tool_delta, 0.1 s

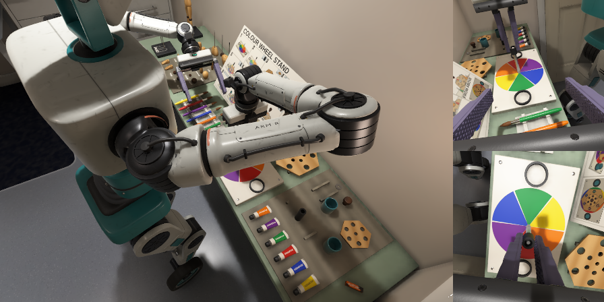R 66 655 507, 0 100 0, 89 0 46, 21. L -60 622 699, 34 47 -81, -92 0 -39, 128. Base. Camera 787, 2 82 58, 100 -2 0

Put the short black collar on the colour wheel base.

R500500529500500500490 L500500500 B500500500
